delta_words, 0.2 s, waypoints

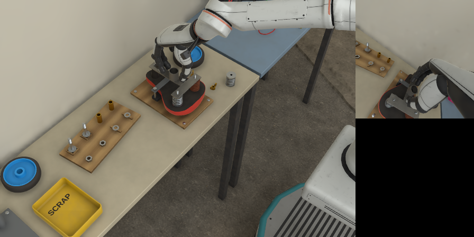R -10 1014 995, 0 100 -1, -77 1 64, 46, tips 21 33 177, 34 100 178, 9 100 178, -14 57 94, -30 55 85. Base. Camera 1146, 0 78 62, 100 0 0

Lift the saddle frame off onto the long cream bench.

R down 2 close 18t500511500i500489500m500490500r500500500l500500500 B500500500
